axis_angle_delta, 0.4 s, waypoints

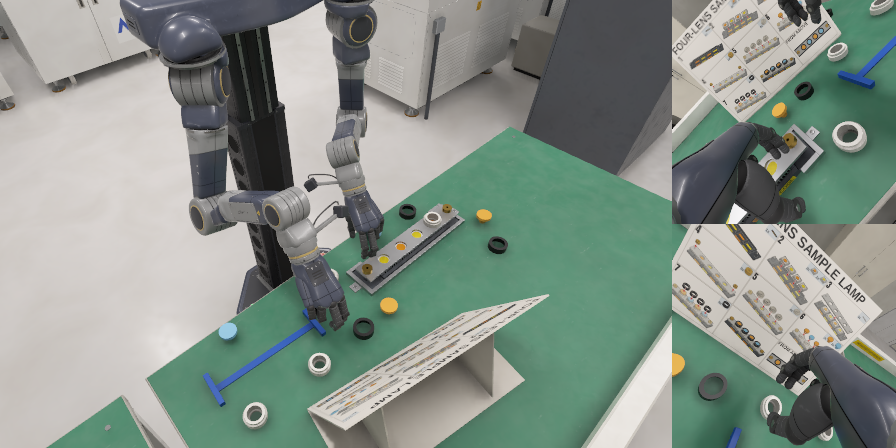R 501 -246 144, -1 0 -100, 98 -18 -1, 38, tips 14 20 124, 24 73 125, 7 73 126, -10 40 66, -21 39 60. L 365 -28 70, 0 0 -100, -97 26 1, 59, tips 15 -10 124, 23 -84 125, 6 -84 125, -10 -41 66, -21 -39 60. Base. Camera 890 -544 906, -53 45 -72, 67 75 -3

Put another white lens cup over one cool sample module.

right position: 2.2 -5.3 -1.1; rotation: 0.01 -0.04 1.00 10.3; gripper: 3.7; thumb: 0.0 0.0 0.0; index: 0.0 0.0 0.0; middle: 0.0 0.0 0.0; ring: 0.0 0.0 0.0; little: 0.0 0.0 0.0
left position: -0.8 -10.4 -1.2; rotation: -0.68 -0.63 -0.38 0.2; gripper: 6.0; thumb: 0.0 0.0 0.0; index: 0.0 0.0 0.0; middle: 0.0 0.0 0.0; ring: 0.0 0.0 0.0; little: 0.1 0.0 -0.1
base: 0.0 0.0 0.0
